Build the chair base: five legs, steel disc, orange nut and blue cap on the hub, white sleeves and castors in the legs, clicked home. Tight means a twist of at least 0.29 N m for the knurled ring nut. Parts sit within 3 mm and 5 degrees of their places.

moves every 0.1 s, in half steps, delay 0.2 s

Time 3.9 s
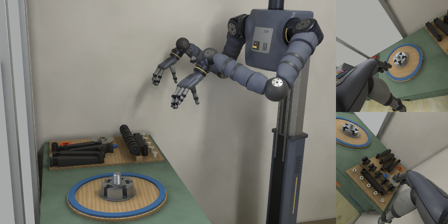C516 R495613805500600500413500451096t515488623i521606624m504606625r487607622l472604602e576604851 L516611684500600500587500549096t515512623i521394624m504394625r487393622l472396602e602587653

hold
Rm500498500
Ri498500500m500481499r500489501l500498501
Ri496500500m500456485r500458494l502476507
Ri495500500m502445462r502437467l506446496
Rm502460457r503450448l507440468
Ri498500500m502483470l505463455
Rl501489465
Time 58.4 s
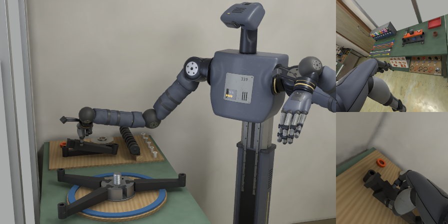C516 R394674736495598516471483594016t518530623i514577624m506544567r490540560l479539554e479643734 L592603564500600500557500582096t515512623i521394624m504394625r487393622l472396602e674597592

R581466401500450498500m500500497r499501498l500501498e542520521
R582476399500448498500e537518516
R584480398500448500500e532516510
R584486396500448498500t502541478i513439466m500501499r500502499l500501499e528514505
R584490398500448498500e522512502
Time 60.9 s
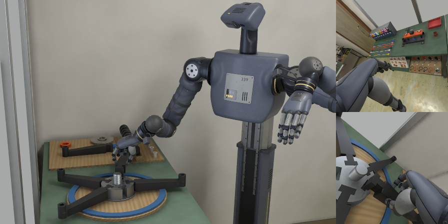C516 R452671668486597518401486501016t515530622i514577624m506545562r490543556l478542551e497654735 L592603564500600500557500582096t515512623i521394624m504394625r487393622l472396602e674597592

R502520500
R500522500
R500530500
R502538500
R502536500t502540479i512438465
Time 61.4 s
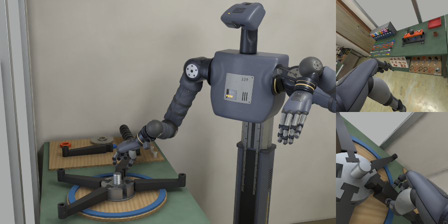C516 R452676668486597518401485503016t515530622i514577624m506545562r490543556l478542551e499655735 L592603564500600500557500582096t515512623i521394624m504394625r487393622l472396602e674597592

R500528500
R500522500
R500520502502500499500
R498520501
Rt507541476i512439470
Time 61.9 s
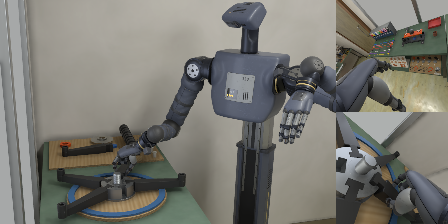C516 R452682668484597518401483504015t514532622i513579624m506545562r490543556l478542551e501656736 L593603564500600500557500582096t515512623i521394624m504394625r487393622l472396602e674597592

hold
Rt505526489i507459489
Rt500504499i501492500
Rt499498500i500501500
Rt499498500i500502500
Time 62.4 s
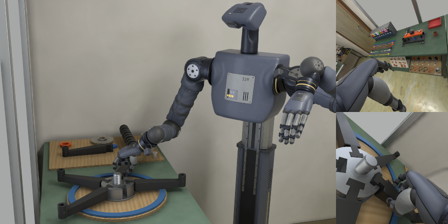C516 R452682668484597518402483504015t514533621i513580624m506545562r490543556l478542551e501656736 L593603564500600500557500582096t515512623i521394624m504394625r487393622l472396602e674597592

R498510501t500497500i500503500
Rt500497500i500503500
Ri500502500
Rt500495501i500499500m500500502r500499501l500499501
R500494500t501489502i501496501m500499506r500500503e493494502
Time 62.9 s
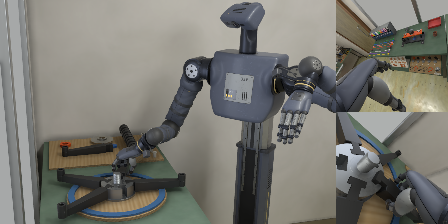C516 R452684668485597519401484504022t513528622i513584624m506545562r490543556l478542551e501656736 L592603564500600500557500582096t515512623i521394624m504394625r487393622l472396602e674597592

R500476500i502495501m500498507r500499504l500499504e488494499
R501460494495500495500t502492502m500499507r500499503l501499503
R506456477489498485500m500500506r500498506l501499506
R510460459483498477500
R513470450479500470500r500499504l500499504
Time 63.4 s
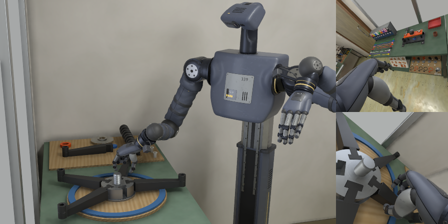C516 R452678667488598517401487504030t514516624i515579625m506543571r490542560l478540554e500655736 L592603564500600500557500582096t515512623i521394624m504394625r487393622l472396602e674597592

R512480452479500470500l500500502
R510494461483500477500r500500501
R506504477489500485500r500500501
R502510490
R500514498
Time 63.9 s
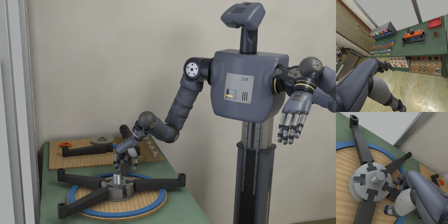C516 R457673655512599501401512503031t515515625i515579625m506543574r490540565l478539559e500657724 L592603564500600500557500582096t515512623i521394624m504394625r487393622l472396602e674597592

R500518500
R500518500
R500516500
R500516500
R500516502
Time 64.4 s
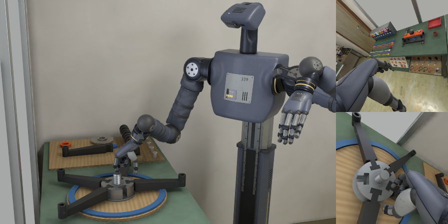C516 R457677654514599500401514503031t515515625i515579625m506543574r490540566l478539559e502658723 L592603564500600500557500582096t515512623i521394624m504394625r487393622l472396602e674597592

R500512502
R502510500
R502510500i500501501
hold
hold
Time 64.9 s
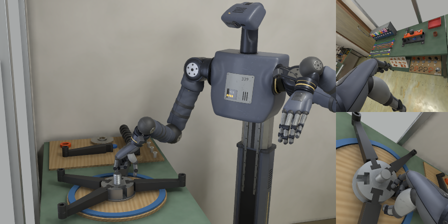C516 R457679654512599499401512503031t515515625i515578625m506543574r490540566l478539559e503658724 L592603564500600500557500582096t515512623i521394624m504394625r487393622l472396602e674597592

R501494502501500496500
R501476502i500502501e485496494
R498454500e477492486
R500442500i500500499
R500448500i500499499
R500460500
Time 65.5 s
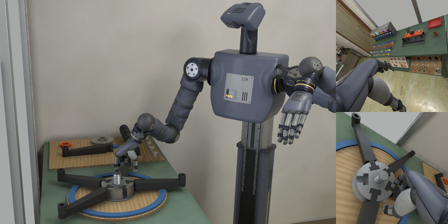C516 R457674654514599499401514503032t515515625i515580626m506543574r490540566l478539559e500657723 L592603564500600500557500582096t515512623i521394624m504394625r487393622l472396602e674597592

R500478500
hold
hold
hold
hold
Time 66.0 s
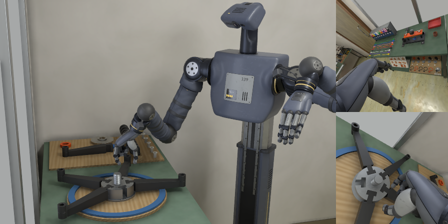C516 R457665654514599499401514503031t515515625i515579625m506543574r490540566l478539559e497656719 L592603564500600500557500582096t515512623i521394624m504394625r487393622l472396602e674597592

Rt500497500i501504501m500500505r500500501
Rt500489501i502513502m499502521r500498512l501498506
Rt500480500i504518501m498522542r498509538l501500526
Rt500478498i505521498m498555544r497540553l497524545
Rt500484497m499553527r496565539l492559537
Rm500535508r499549516l492561515
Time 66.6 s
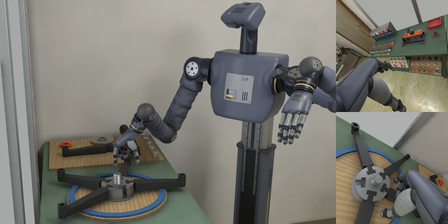C516 R457665654514599499401514503060t515500625i518595627m505554609r489542594l480537578e497656719 L592603564500600500557500582096t515512623i521394624m504394625r487393622l472396602e674597592

Rm500517499r501525500l496537498
Rr501512499l500513495
Rm500505500r500508499l501506497
hold
hold
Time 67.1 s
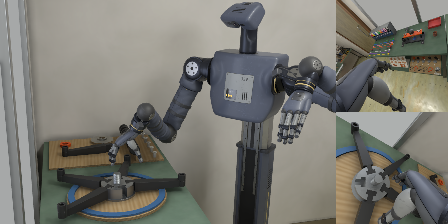C516 R457665654514599499401514503096t515488623i521605624m504605625r488602622l472600605e497656719 L592603564500600500557500582096t515512623i521394624m504394625r487393622l472396602e674597592

R476498512500502500500t500514502i500489501m500492500r500493500l500492504
R451498529t500518502i500485501m500488500r500488500l500490505
R426500553500506500500t500516501i500487500m500489499r500488500l500490505
R415504575500510502500t500512500i500489500m500489500r500488500l500489503
R415508592500514502500t500512500i500488500m500488500r500488500l500489502e486484563
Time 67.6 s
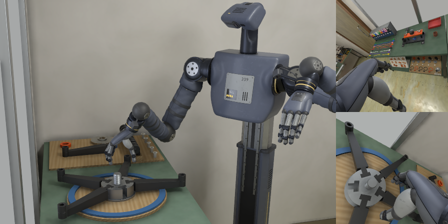C516 R450665658514599499401514504078t515502625i521592625m504597626r487597622l472595607e495655721 L592603564500600500557500582096t515512623i521394624m504394625r487393622l472396602e674597592

R422510602500518502500t500507500i500489500m500488500r500488500l500494500e491486566
R432512606501522504500t500505500i500495500m500489500r500490500l500496500
R437514610501526504500t500503500i500497500m500495500r500495500l500497500
R442512613503530505500t500499500i500499500m500501500r500497500l500497500
R446514614503534505500t501512498i500492499m500498499
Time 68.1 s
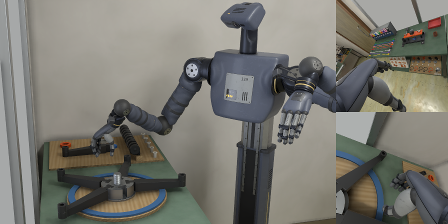C516 R428668684512599497403512521050t515515624i521579625m504580625r487580622l472582609e492652736 L592603564500600500557500582096t515512623i521394624m504394625r487393622l472396602e674597592

R448514615503538505500t500501500i501500500m500498500
R452516616503542505500t501511498i500495499m500495499
R456516617503546505500t500495501i500504501m500499501e500490523
R460516618505550505500
R462514616507552506500
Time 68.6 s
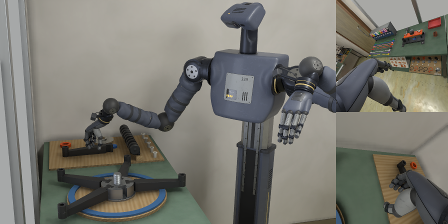C516 R413672716507600495416509553037t516523623i521574625m504576625r487578622l472580609e494650745 L592603564500600500557500582096t515512623i521394624m504394625r487393622l472396602e674597592

R465516611507552504500i500501500
R470518602505552503500
R472518592505550503500
R480516571505540503500
R488512547506528501500
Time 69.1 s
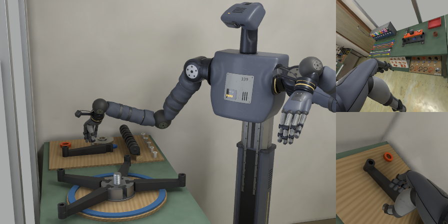C516 R403676746501600497450503587046t515516625i521577626m504577626r487578622l472580609e491647747 L592603564500600500557500582096t515512623i521394624m504394625r487393622l472396602e674597592

R494506523504514501500
hold
hold
R500500498500500500500
R500504500
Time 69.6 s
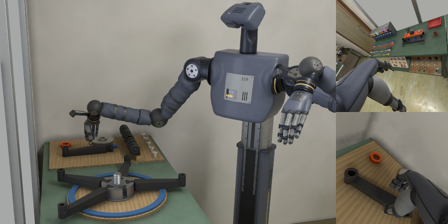C516 R400678755500600500466500594046t515516625i521578626m504577626r487578622l472580609e487645746 L592603564500600500557500582096t515512623i521394624m504394625r487393622l472396602e674597592

R500518502500494500500e508500510
R499534504500490500500
R499544506500492500500
R499548504
R500538500
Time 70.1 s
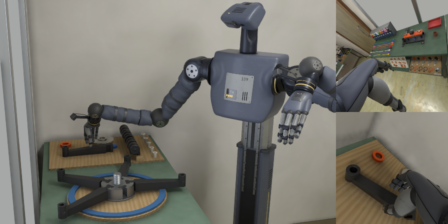C516 R400683755500600500462500593046t515516625i521578626m504577626r487578622l472580609e488645747 L592603564500600500557500582096t515512623i521394624m504394625r487393622l472396602e674597592

R500526500
R500514500
hold
hold
Rt500509500i500494500m500493500r500492500l501504501
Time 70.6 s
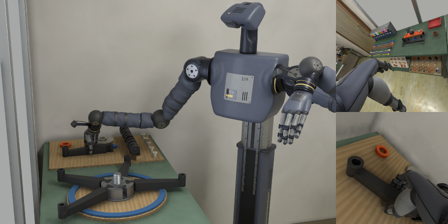C516 R399691756500600500461500592046t515516625i521578626m504577626r487578622l472580609e489647746 L592603564500600500557500582096t515512623i521394624m504394625r487393622l472396602e674597592

Rt500523500i501489502m499488502r499488502l502502501
Ri501489502m499488502r499488502l501503500
Rt500518498i501489500m500487500r500487500l499506499
Rt500529493i500486498m500485498r500485498
Rt501541486i500484497m501484497r500483496
Rt500544485i499483497r501481494
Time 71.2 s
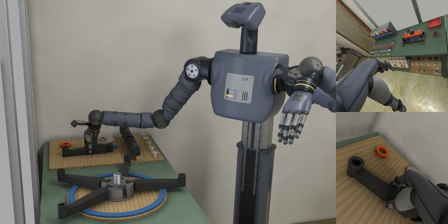C516 R399691756500600500461500592029t515525627i522570628m503569629r486569625l473585610e489647746 L592603564500600500557500582096t515512623i521394624m504394625r487393622l472396602e674597592

Rt498545484i499482496r503479492
Rt496545484
Rt494546483
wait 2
R503482497500500500500
R507460489500496500500
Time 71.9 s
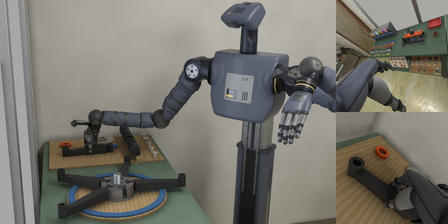C516 R399690756500600500461500592028t514524628i522568629m503567630r484566625l471589609e489646746 L592603564500600500557500582096t515512623i521394624m504394625r487393622l472396602e674597592

R519448459500484500500
R535452426500474500500
R546456402500466500500e532516504
R551458391500462500500e530514504
R552460387500460500500e523512498
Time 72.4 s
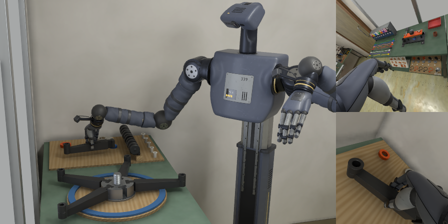C516 R403682747500600500451500587028t513524628i522567629m503567630r484566625l471589609e493648747 L592603564500600500557500582096t515512623i521394624m504394625r487393622l472396602e674597592

R552462385499460498500e516510494
R552464385499458498500e509508490
R552466385498458500500e503508486
R552466385500460500500e497506481
R552466383500460500500e488504474
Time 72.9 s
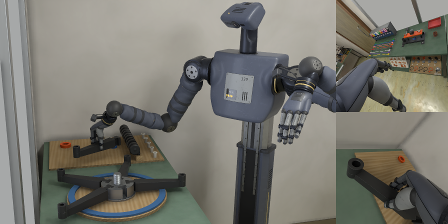C516 R418671717500600500423500564028t513524628i522567629m503567630r484566625l471589609e499651746 L592603564500600500557500582096t515512623i521394624m504394625r487393622l472396602e674597592

R552468383498458500500e485504469
R552470383498458500500e481504462
R552472383500458498500e478502455
R552474383500458498500e478500447
R552478383498458500500e479502443
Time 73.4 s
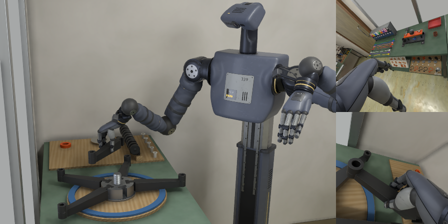C516 R433663686499600500405500530028t513524628i523567629m503567630r484566625l471589609e496653739 L592603564500600500557500582096t515512623i521394624m504394625r487393622l472396602e674597592

R552480383498458500500e483502438
R553482381498458500500e484498432
R553486381498460500500e489496431
R555492382500460500500
R554498384500458500500
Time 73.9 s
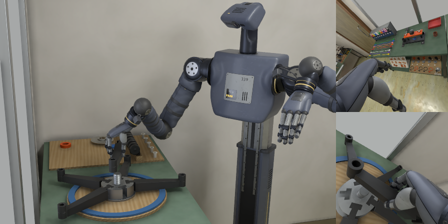C516 R448658655500600500400500491028t513524628i523567629m503567630r484566625l471589609e491653723 L592603564500600500557500582096t515512623i521394624m504394625r487393622l472396602e674597592

R552508383498458500500
R552522387498460500500
R547544398498464500500
R538560415498470500500
R524564446498480500500
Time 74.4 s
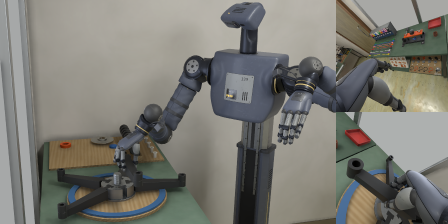C516 R462658626500600500409500458028t513524628i523567629m503567630r484566625l471589609e492652704 L592603564500600500557500582096t515512623i521394624m504394625r487393622l472396602e674597592

R512556478
R503532497498498500500
R500510500
hold
hold
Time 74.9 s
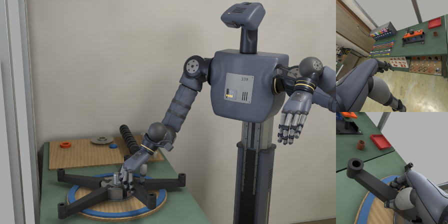C516 R469673611500600500419500441028t513524628i523567629m503567630r484566625l471589609e496653701 L592603564500600500557500582096t515512623i521394624m504394625r487393622l472396602e674597592

R498508500499498498500
R498518500497496497500
R498522501499496498500e495502513
R500522502
R500528500
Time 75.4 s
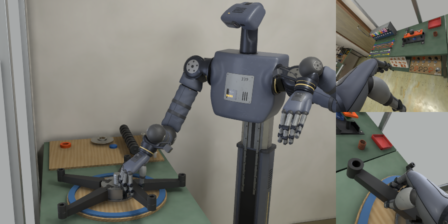C516 R469676610501600498420500440028t513524628i523567629m503567630r484566625l471589609e496653703 L592603564500600500557500582096t515512623i521394624m504394625r487393622l472396602e674597592

R500538500
R500538500
R502532500
R502516500
hold
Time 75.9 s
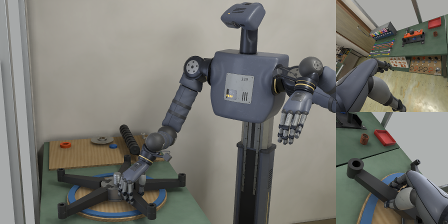C516 R469685610502600499421501439028t513524628i523567629m503567630r484565625l471589609e497654705 L592603564500600500557500582096t515512623i521394624m504394625r487393622l472396602e674597592

R500498500
hold
Rt501496499i500505500m500506500r500500499
Rt504475497i501517500m499517500r499517500
Rt509477496i499512500m501511498r503514499
R500500502t507486496i499511498m501512497r504514498
Rt499498498i499505498m501504497r502508498
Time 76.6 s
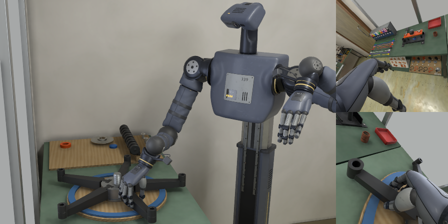C516 R469687610502600498421501439040t514518627i523573629m503573630r484569624l471589609e498655705 L592603564500600500557500582096t515512623i521394624m504394625r487393622l472396602e674597592

Rt495505500i499503498m500502498r500503498l501500500
R500500500t495506501i499499499r500500499
Rt498506501m500499499
Rt499505500i500499499
Rr500499500
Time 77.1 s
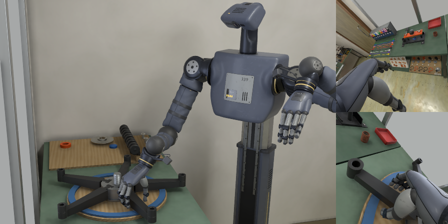C516 R469687611502600498421501439061t516507624i521583626m503582627r487583622l472589609e498655705 L592603564500600500557500582096t515512623i521394624m504394625r487393622l472396602e674597592

hold
hold
R500482500
R500464500
R500452500
R500448500
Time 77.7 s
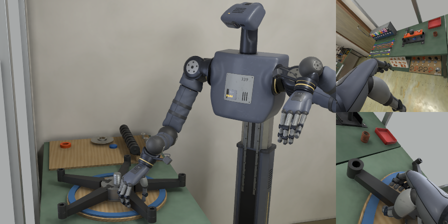C516 R469686611502600498421501439055t515512624i521582625m503581626r487582622l472589609e497655705 L592603564500600500557500582096t515512623i521394624m504394625r487393622l472396602e674597592

R500450500
R500460500
R500478502
hold
hold
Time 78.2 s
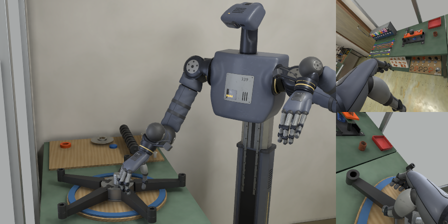C516 R469673610502600498421500439055t515512624i521582625m503581626r487582622l472589609e495653702 L592603564500600500557500582096t515512623i521394624m504394625r487393622l472396602e674597592

R500500500
hold
Rt500498501i499504501m501495498r500499500
Rt500490501i498512501m501478487r500485495l501493501
Rt500482500i496518500m502466469r501465478l504470497
Rt500480498i495518497m502471460r502463458l507451476
Rt500486498m502485465r503477452l505461457
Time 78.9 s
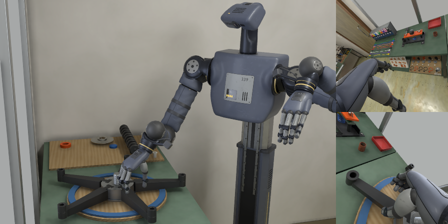C516 R469672611502600498421501439057t515508625i520587626m504573622r487578621l473587610e495653702 L592603564500600500557500582096t515512623i521394624m504394625r487393622l472396602e674597592

Rm501496480l503483459
Rl500498477
Rm500500497r500500498l500501491
R500496502t500503501i500497500r500500499l501501495
R496484517500502500500t500512501i500489500
